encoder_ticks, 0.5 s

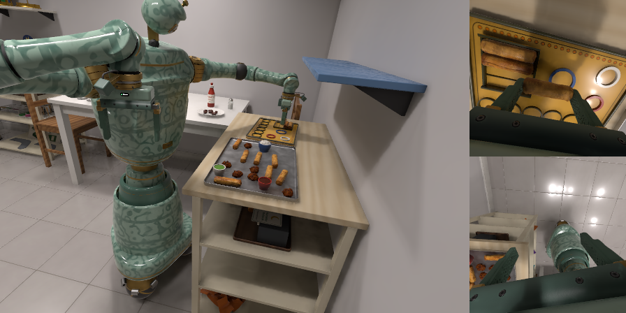R joints 133 78 -98 131 -116 128 -116, 363 -326 220, 0 0 -100, -82 -58 0, 110. L joints 90 78 -80 77 -125 106 -21, 474 575 71, -1 -1 -100, 23 -97 0, 80. Torso joints 235. Base. Camera 852 -699 460, -42 80 -44, 86 50 8
3566,2930,934,3542,730,3507,731,110,3067,2939,1139,2928,624,3251,1806,80,235,0,0,2048

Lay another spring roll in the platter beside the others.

3566,2930,934,3542,730,3507,731,110,3050,2961,1139,2777,652,3226,1638,78,235,0,0,2048
